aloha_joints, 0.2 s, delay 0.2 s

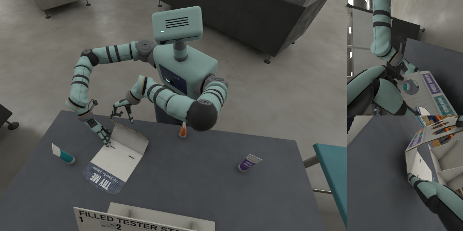R joints 89 58 -74 90 124 -62 -33, 576 -111 -5, 18 -6 -98, 0 100 -6, 25, tips 47 87 63, 22 121 82, 3 128 85. L joints 127 49 -89 126 81 -78 72, 470 -9 132, 48 25 -84, -52 85 -5, 60, tips 12 10 103, 13 -89 104, 5 -36 62. Torso joints 168. Base. Camera 614 422 735, -44 -37 -82, -67 74 3
[2.209, 0.860, -1.558, 2.202, 1.417, -1.370, 1.249, 0.75, 0.012, 0.010, 0.103, 0.013, -0.089, 0.104, 0.005, -0.036, 0.062, 1.557, 1.009, -1.292, 1.569, 2.169, -1.081, -0.572, 0.31, 0.047, 0.087, 0.063, 0.022, 0.121, 0.082, 0.003, 0.128, 0.085, 0.168, 0.000, 0.000, 0.000]

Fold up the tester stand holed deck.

[2.210, 0.850, -1.556, 2.222, 1.409, -1.389, 1.284, 0.74, 0.013, 0.010, 0.103, 0.013, -0.089, 0.104, 0.005, -0.036, 0.063, 1.565, 1.002, -1.305, 1.565, 2.160, -1.093, -0.559, 0.11, 0.048, 0.087, 0.063, 0.022, 0.117, 0.085, 0.006, 0.121, 0.092, 0.168, 0.000, 0.000, 0.000]
